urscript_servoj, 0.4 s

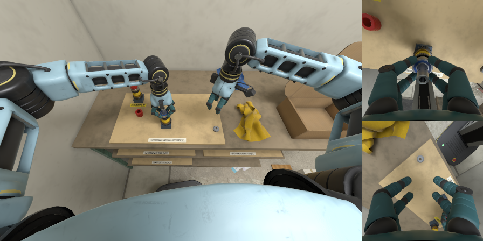R joints 90 58 -83 120 -86 96 107, 409 -203 207, 0 0 -100, -71 71 0, 41, tips 18 -29 130, 19 29 131, -19 28 131, -19 -28 131. L joints 96 18 -104 92 -84 78 -18, 458 18 129, 0 0 -100, 0 -100 0, 19, tips 19 17 130, 19 -18 131, -19 -17 130, -19 16 130. Torso joints 681. Base. Camera 122 -12 586, 52 -8 -85, -15 -99 0
servoj([1.5750, 1.0175, -1.4471, 2.0923, -1.5056, 1.6794, 1.8660]) # right
rq_move(161) # right
set_thumb([0.018, -0.029, 0.130]) # right
set_index([0.019, 0.029, 0.131]) # right
set_middle([-0.019, 0.028, 0.131]) # right
set_ring([-0.019, -0.028, 0.131]) # right
servoj([1.6822, 0.3123, -1.8160, 1.5991, -1.4710, 1.3591, -0.3071]) # left
rq_move(211) # left
set_thumb([0.019, 0.017, 0.130]) # left
set_index([0.019, -0.018, 0.131]) # left
set_middle([-0.019, -0.017, 0.130]) # left
set_ring([-0.019, 0.016, 0.130]) # left
set_torso([0.681])
set_base([0.000, 0.000, 0.0000])

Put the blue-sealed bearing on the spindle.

set_middle([-0.019, 0.029, 0.131]) # right
servoj([1.6689, 0.3128, -1.8266, 1.6021, -1.4868, 1.3420, -0.3022]) # left
rq_move(241) # left
set_thumb([0.019, 0.018, 0.130]) # left
set_index([0.019, -0.019, 0.130]) # left
set_middle([-0.019, -0.018, 0.130]) # left
set_ring([-0.019, 0.017, 0.130]) # left
set_base([0.000, 0.000, -0.0002])
